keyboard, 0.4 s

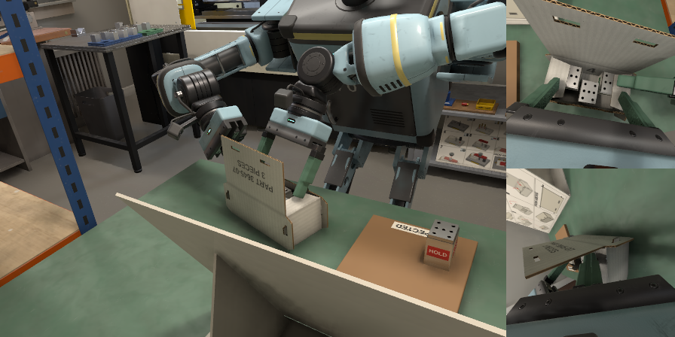R -51 362 665, 40 64 -66, -49 76 43, 0. L 10 363 640, -45 82 -36, -62 0 79, 110. Base. Camera 445, -4 47 88, 100 9 0

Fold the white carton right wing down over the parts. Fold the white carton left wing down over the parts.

R> a3 r5 w5
